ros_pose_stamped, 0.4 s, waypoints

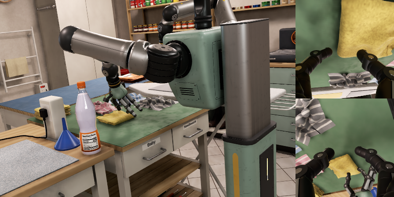R 447 -212 1071, 16 -1 -99, -86 49 -14, 34, tips 0 -27 145, 23 103 129, 0 25 146, -23 103 129. L 558 -3 929, 14 -33 -93, 99 4 14, 41, tips 0 30 145, 23 -103 129, 0 -29 147, -23 -103 129. Base. Camera -607 1011 1347, 68 -70 -24, -73 -67 -10
right_pose: {position: {x: 0.4473, y: -0.2119, z: 1.0714}, orientation: {x: -0.502, y: 0.861, z: -0.044, w: 0.068}}
right_gripper: {position: 0.0339}
right_thumb: {thumb_x: 0.0000, thumb_y: -0.0270, thumb_z: 0.1451}
right_index: {index_x: 0.0230, index_y: 0.1028, index_z: 0.1290}
right_middle: {middle_x: 0.0000, middle_y: 0.0247, middle_z: 0.1465}
right_ring: {ring_x: -0.0230, ring_y: 0.1027, ring_z: 0.1291}
left_pose: {position: {x: 0.5581, y: -0.0029, z: 0.9289}, orientation: {x: 0.689, y: 0.701, z: -0.069, w: 0.169}}
left_gripper: {position: 0.0411}
left_thumb: {thumb_x: 0.0000, thumb_y: 0.0299, thumb_z: 0.1451}
left_index: {index_x: 0.0230, index_y: -0.1028, index_z: 0.1290}
left_middle: {middle_x: 0.0000, middle_y: -0.0289, middle_z: 0.1468}
left_ring: {ring_x: -0.0230, ring_y: -0.1030, ring_z: 0.1287}
base: {forward: 0.0000, left: 0.0000, turn_left: 0.000}

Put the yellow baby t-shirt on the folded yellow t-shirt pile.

right_pose: {position: {x: 0.4413, y: -0.2113, z: 1.1428}, orientation: {x: -0.499, y: 0.863, z: -0.042, w: 0.064}}
right_gripper: {position: 0.0342}
right_thumb: {thumb_x: 0.0000, thumb_y: -0.0263, thumb_z: 0.1453}
right_index: {index_x: 0.0230, index_y: 0.1031, index_z: 0.1285}
right_middle: {middle_x: 0.0000, middle_y: 0.0248, middle_z: 0.1464}
right_ring: {ring_x: -0.0230, ring_y: 0.1028, ring_z: 0.1294}
left_pose: {position: {x: 0.5574, y: -0.0036, z: 0.9264}, orientation: {x: 0.689, y: 0.701, z: -0.070, w: 0.169}}
left_gripper: {position: 0.0409}
left_thumb: {thumb_x: 0.0000, thumb_y: 0.0301, thumb_z: 0.1451}
left_index: {index_x: 0.0230, index_y: -0.1027, index_z: 0.1292}
left_middle: {middle_x: 0.0000, middle_y: -0.0293, middle_z: 0.1470}
left_ring: {ring_x: -0.0230, ring_y: -0.1031, ring_z: 0.1286}
